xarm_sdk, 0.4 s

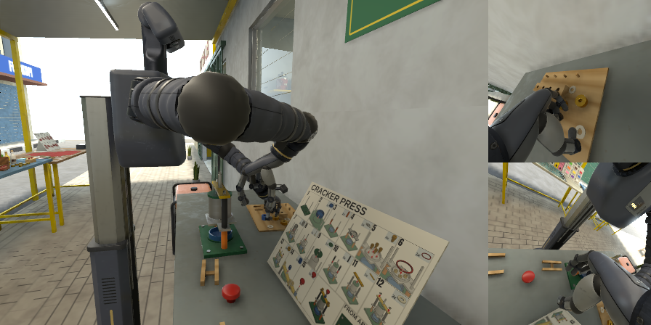R 319 -266 252, 0 0 -100, -80 60 0, 50, tips 15 14 125, 24 79 125, 6 79 126, -10 40 66, -21 39 59. L 491 107 39, 0 0 -100, -72 -70 0, 22, tips 17 -21 107, 17 -72 108, 7 -44 74, -10 -40 66, -21 -39 59. Base. Camera 162 -871 466, 20 97 -17, 98 -20 1
right.set_servo_cartesian([318.7, -266.2, 252.0, -179.8, -0.1, -127.1])
right.set_gripper_position(445)
right.move_thumb(14.5, 14.2, 124.6)
right.move_index(24.1, 79.3, 125.3)
right.move_middle(6.2, 79.5, 125.8)
right.move_ring(-10.0, 40.3, 65.9)
right.move_little(-21.1, 38.7, 59.4)
left.set_servo_cartesian([491.1, 107.1, 39.1, -179.9, -0.3, -45.8])
left.set_gripper_position(195)
left.move_thumb(16.7, -21.0, 106.7)
left.move_index(16.5, -72.1, 108.2)
left.move_middle(6.5, -44.0, 73.7)
left.move_ring(-10.3, -39.9, 65.9)
left.move_little(-21.1, -39.1, 59.1)
base.move(0.0, 0.0, 0.0)

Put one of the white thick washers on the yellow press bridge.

right.set_servo_cartesian([319.0, -265.5, 251.9, -179.8, 0.0, -127.1])
right.set_gripper_position(446)
right.move_thumb(14.6, 14.2, 124.6)
right.move_index(24.1, 79.5, 125.3)
right.move_middle(6.1, 79.9, 125.8)
right.move_ring(-10.0, 40.3, 65.8)
right.move_little(-20.8, 38.8, 59.4)
left.set_servo_cartesian([474.0, 96.1, 24.0, -180.1, -0.3, -42.6])
left.set_gripper_position(197)
left.move_thumb(16.7, -20.7, 106.7)
left.move_index(16.5, -72.1, 108.1)
left.move_middle(6.5, -44.0, 73.8)
left.move_ring(-10.4, -39.9, 65.3)
left.move_little(-20.7, -39.1, 59.3)
